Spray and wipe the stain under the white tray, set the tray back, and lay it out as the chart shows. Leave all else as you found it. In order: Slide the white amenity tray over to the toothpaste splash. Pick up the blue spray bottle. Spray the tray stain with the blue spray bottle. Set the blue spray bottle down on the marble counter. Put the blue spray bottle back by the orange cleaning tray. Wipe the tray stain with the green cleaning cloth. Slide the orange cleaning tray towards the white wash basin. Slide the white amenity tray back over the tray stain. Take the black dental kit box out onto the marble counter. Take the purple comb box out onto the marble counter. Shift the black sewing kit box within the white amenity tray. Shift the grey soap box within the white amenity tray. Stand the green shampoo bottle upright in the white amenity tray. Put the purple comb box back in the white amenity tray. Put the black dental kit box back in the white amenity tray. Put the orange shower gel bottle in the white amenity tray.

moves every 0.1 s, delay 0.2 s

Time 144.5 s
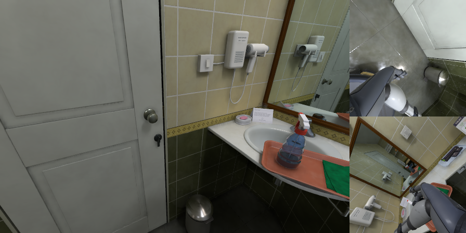C524 R601518319487505599597520511072t515488623i516605624m506544575r490540566l478539560e633557231 L445703287581520555541414471096t515512623i521394624m504394625r487393622l472396602e386613213 E509525

R495515506492493506500e501499494
R495516505492492507500e501500494
R494516505492492508500e500500493
R493517504491492508500e501499493
R492517503491491509500e500499492
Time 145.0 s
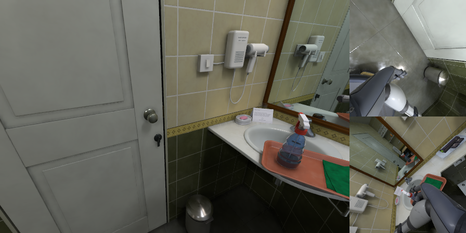C524 R598527323474517595592533520072t515488623i516605624m506544575r490540566l478539560e634557228 L445703287581520555541414471096t515512623i521394624m504394625r487393622l472396602e386613212 E509525

R491516502491491511500e500499492
R490515500491491513500
R489513499492490514500
R489512498492490515500
R489510497493491516500
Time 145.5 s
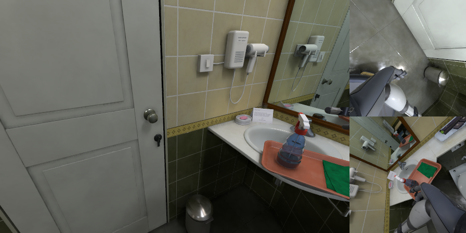C524 R592536323454524586579556527072t515488623i516605624m506544575r490540566l478539560e634557224 L445703287581520555541414471096t515512623i521394624m504394625r487393622l472396602e386613212 E509525

R489506496493491518500e500498489
R489503495493491520500e499497488
R490499495494492521500e499498489
R491495495496493522500e500499489
R493489495497493524500e500499489
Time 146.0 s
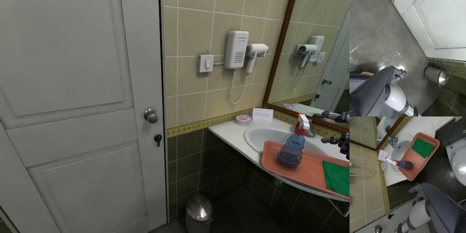C524 R585539321434514573550582529072t515488623i516605624m506544575r490540566l478539560e634556219 L445704287581520555541414471096t515512623i521394624m504394625r487393622l472396602e386613212 E509525

R496485495497494525500e499499489
R500481495498495527500e500498488
R504477496498497528500
R510473497499498529500
R515469497500500530500
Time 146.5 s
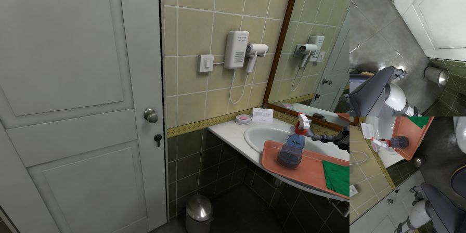C524 R582530318427483566503596528072t515488623i516605624m506544575r490540566l478539560e634555212 L445703287581520555541414471096t515512623i521394624m504394625r487393622l472396602e386613212 E509525

R522467498501502531500
R529465499502503532500
R535464499503504532500
R542464500504506533500
R547462500506508533500
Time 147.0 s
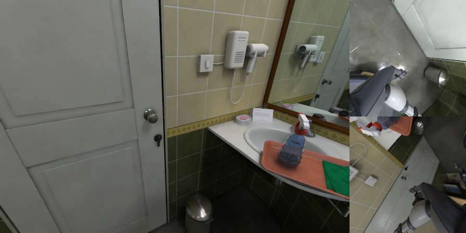C524 R595511317450444567451581531072t515488623i516605624m506544575r490540566l478539560e633554206 L445703287581520555541414471096t515512623i521394624m504394625r487393622l472396602e386613213 E509525

R550461500509510531500
R550459503511513530500
R545458507513516526500
R532461512513518520500
R516466516510519513500
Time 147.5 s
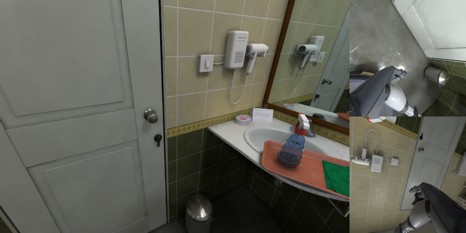C524 R623489317504419559423536553072t515488623i516605624m506544575r490540566l478539560e633554205 L445703287581520555541414471096t515512623i521394624m504394625r487393622l472396602e386613213 E509525

R501472517506518507500
R491477516502518503500e501506539
R485481515499518501500e499505541
R483486513495516499500e497505541
R486491509492516498500e494506539 Le501501498
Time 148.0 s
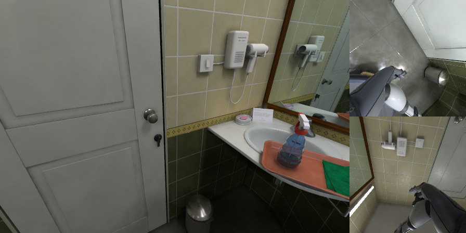C524 R630473324535416541442515580072t515488623i516605624m506544575r490540566l478539560e634557224 L445703287581520555541414471096t515512623i521394624m504394625r487393622l472396602e386613212 E509525

R491496505489515497500e492507535
R499499501487515497500e492505532
R507503497485514499500e492505528
R515506492484514501500e492503524
R523508487483514502500e493502520
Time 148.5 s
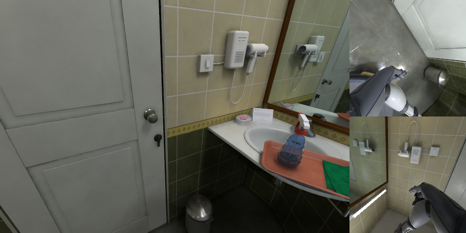C524 R626470328544422545468533589072t515488623i516605624m506544575r490540566l478539560e631560242 L445703287581520555541414471096t515512623i521394624m504394625r487393622l472396602e386613212 E509525

R530510482483513505500e492501520
R535512478484512509500e491502522
R536513476486508514500e489499524
R534513477489502519500e484496531
R525510484494495523500e480493536
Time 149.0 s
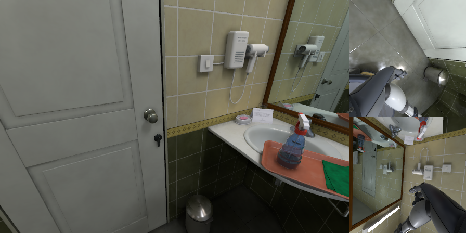C524 R642476319562443554483558580072t515488623i516605624m506544575r490540566l478539560e627560254 L445703287581520555541414471096t515512623i521394624m504394625r487393622l472396602e386613212 E509525

R513508498499488525500e474490541
R502505511504482525500e469488542
R492503520507478524500e465486541
R483502526507477523500e462485538
R476501528508476521500e461483534
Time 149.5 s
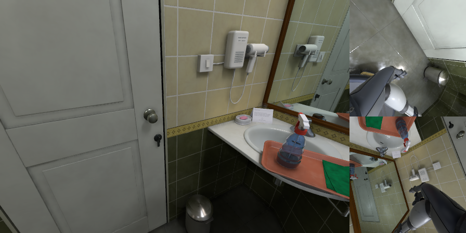C524 R650483317565473571443545569072t515488623i516605624m506544575r490540566l478539560e612555275 L445703287581520555541414471096t515512623i521394624m504394625r487393622l472396602e386613212 E509525

R471498524510476520500e462484529
R471494517512477518500e463487524
R476492506515481517500e467491519
R485491493517485518500e471494515
R495492481520489519500e475497512
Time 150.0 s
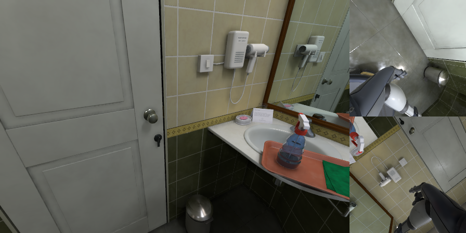C524 R635482330536476590408506539072t515488623i516605624m506544575r490540566l478539560e592548290 L445704287581520555541414471096t515512623i521394624m504394625r487393622l472396602e386613212 E509525

R505495471521494520500e478500510
R513501463521498520500e482504508
R520507457521501520500e483504507
R527514453520504521500e487503505
R531520451517506522500e491501503
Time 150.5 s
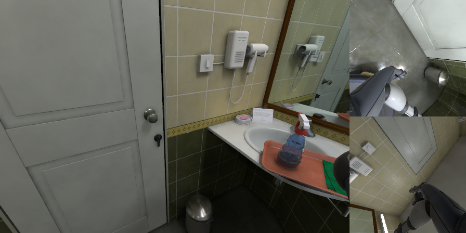C524 R636479315536454581410461519072t515488623i516605624m506544575r490540566l478539560e581548296 L445703287581520555541414471096t515512623i521394624m504394625r487393622l472396602e386613212 E509525

R535525451514508523500e496498501
R539529451511510524500e499495500
R542534452509512526500e502491498
R544540453506512527500e507488496
R542543457504511527500e510485494
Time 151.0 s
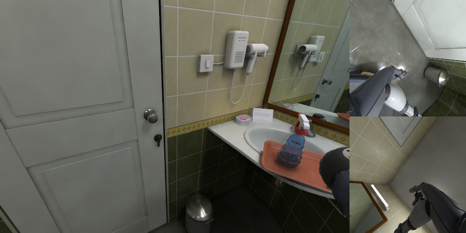C524 R655492288566456560437423513072t515488623i516605624m506544575r490540566l478539560e579547296 L445703287581520555541414471096t515512623i521394624m504394625r487393622l472396602e386613212 E509525

R536542462503510526500e510485493
R529539469502508523500e509488494
R523536474501506520500e509488494
R519533478500505518500e509488493
R516531481500504517500e508490494
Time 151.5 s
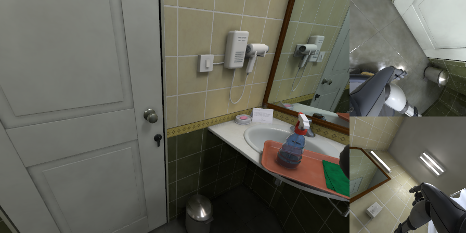C524 R675516267589488544481403513072t515488623i516605624m506544575r490540566l478539560e584539293 L445703287581520555541414471096t515512623i521394624m504394625r487393622l472396602e386613212 E509525

R512529484501503515500e506490495
R509526486501503513500e506492495
R507523488500503512500e505493495
R506520491500502510500e504493496
R504517493501501508500e504495496
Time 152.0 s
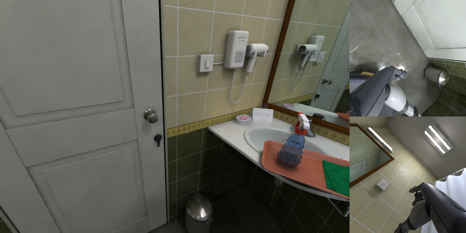C524 R682533257591513539509401511072t515488623i516605624m506544575r490540566l478539560e588534289 L445703287581520555541414471096t515512623i521394624m504394625r487393622l472396602e386613212 E509525

R503514494501501507500e503496497
R502511495500501506500e502497498
R501507497e502498498
R500504499500500502500
hold
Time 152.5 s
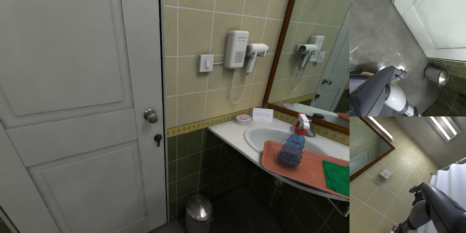C524 R684542254590525537523403510072t515488623i516605624m506544575r490540566l478539560e590532288 L445703287581520555541414471096t515512623i521394624m504394625r487393622l472396602e386613212 E509525

hold
R500500500
hold
Re501510503
Re500528509
Re500540510
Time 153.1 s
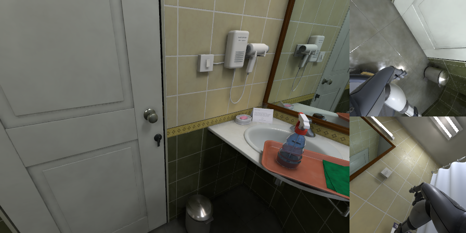C524 R684542253589526537524403510072t515488623i516605624m506544575r490540566l478539560e590534288 L445703287581520555541414471096t515512623i521394624m504394625r487393622l472396602e386613212 E509525

Re500548509
Re501548505
Re501549501
Re502551497
Re502549494
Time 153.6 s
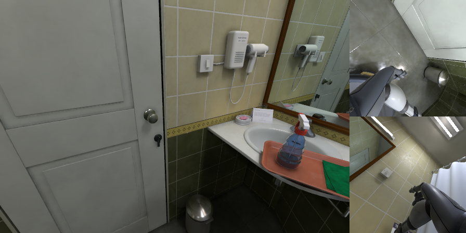C524 R684542253589526537524404510072t515488623i516605624m506544575r490540566l478539560e590559292 L445703287581520555541414471096t515512623i521394624m504394625r487393622l472396602e386613212 E509525

Re503547490
Re503547487
Re503547483
Re504544479
Re504542476
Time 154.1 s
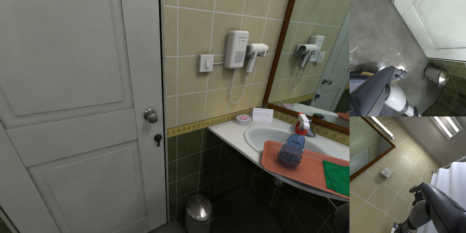C524 R684542253589526537524404510072t515488623i516605624m506544575r490540566l478539560e592584286 L445703287581520555541414471096t515512623i521394624m504394625r487393622l472396602e386613212 E509525

Re505540473
Re505538470
Re505535468
Re506532466
Re506529463
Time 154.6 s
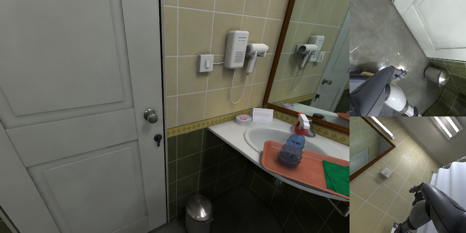C524 R684542253589526537524404510072t515488623i516605624m506544575r490540566l478539560e594606271 L445703287581520555541414471096t515512623i521394624m504394625r487393622l472396602e386613212 E509525

Re506526461
Re506523460
Re506519461
Re504511474
hold
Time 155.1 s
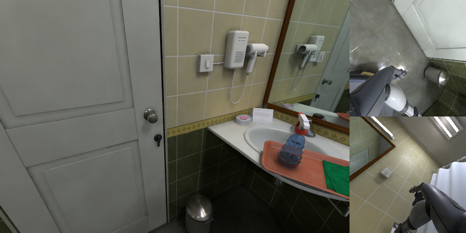C524 R684542253589526537524404510072t515488623i516605624m506544575r490540566l478539560e597619250 L445703287581520555541414471096t515512623i521394624m504394625r487393622l472396602e386613212 E509525

hold
hold
hold
R501500498500501500500
R503500497499503501500e500495510
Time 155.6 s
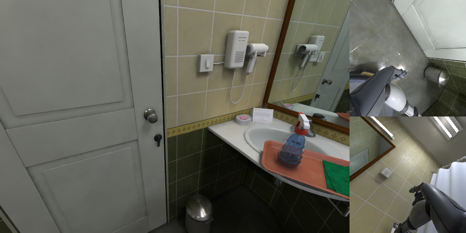C524 R684542253589526537524403510072t515488623i516605624m506544575r490540566l478539560e598620247 L445703287581520555541414471096t515512623i521394624m504394625r487393622l472396602e386613212 E509525

R504500496499504502500e499491518
R505500495499505502500e499488523
R505501493499506503500e499485526
R506501493499507505500e499481529
R506501493498507506500e498476531
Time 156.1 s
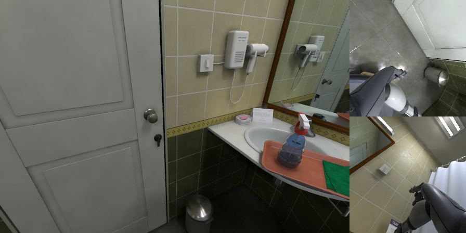C524 R686543250591530530528405509072t515488623i516605624m506544575r490540566l478539560e597615257 L445703287581520555541414471096t515512623i521394624m504394625r487393622l472396602e386613212 E509525

R505502493497506506500e497472534
R504503494497506507500e497467535
R503503495498505509500e497463534
R502503497498504510500e496458533
R500503498497502510500e495454531
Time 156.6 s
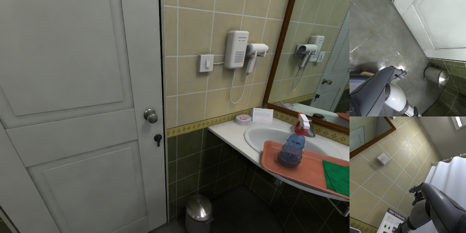C524 R689545247589542518542409509072t515488623i516605624m506544575r490540566l478539560e596599275 L445703287581520555541414471096t515512623i521394624m504394625r487393622l472396602e386613212 E509525

R498502500497500510500e494451528
R497501502498499510500e493449524
R495499504498498509500e493449518
R493498505498496509500e493450514
R492496505498495508500e493450510
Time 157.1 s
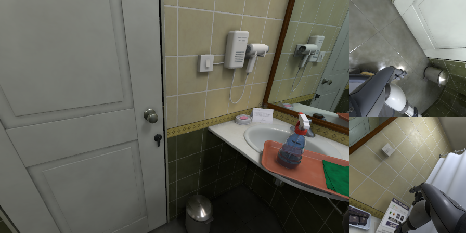C524 R688546247580558516557419513072t515488623i516605624m506544575r490540566l478539560e593572289 L445703287581520555541414471096t515512623i521394624m504394625r487393622l472396602e386613212 E509525

R491495506498494507500e492452506
R491494505499493506500e493455503
R491494505499493505500e494461500
R492494504499494504500e494467499
R493495504499495503500e494472498
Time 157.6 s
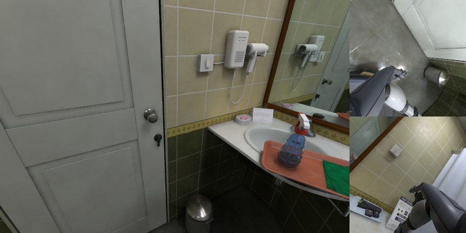C524 R683544250569568523565427522072t515488623i516605624m506544575r490540566l478539560e590547292 L445703287581520555541414471096t515512623i521394624m504394625r487393622l472396602e386613212 E509525

R494496503500496502500e496478497
R496496502500497501500e497484497
R498498501500498501500e499491498
Re500497499
hold
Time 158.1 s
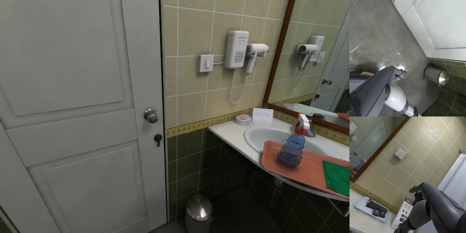C524 R680542252565571527565429527072t515488623i516605624m506544575r490540566l478539560e587537291 L445703287581520555541414471096t515512623i521394624m504394625r487393622l472396602e386613212 E509525

hold
hold
Re503509501
Re511528501
R500500500e517542499
Re519547496
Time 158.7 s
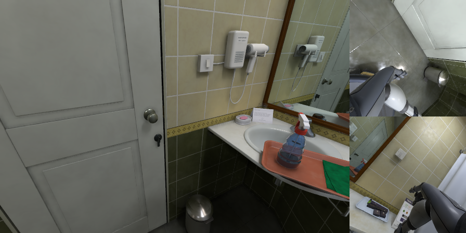C524 R680542252565571527565429527072t515488623i516605624m506544575r490540566l478539560e590542291 L445703287581520555541414471096t515512623i521394624m504394625r487393622l472396602e386613212 E509525

Re518545491
Re519544488
Re519543484
Re518541482
Re518539478
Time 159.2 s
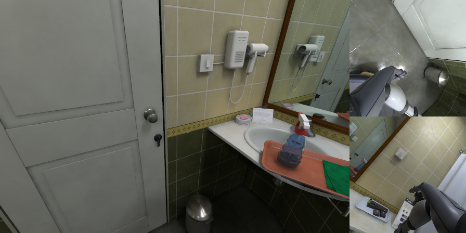C524 R680542252565571527566429527072t515488623i516605624m506544575r490540566l478539560e600567286 L445703287581520555541414471096t515512623i521394624m504394625r487393622l472396602e386613212 E509525

Re518537474
Re518534471
Re517532469
Re516529466
Re515526464
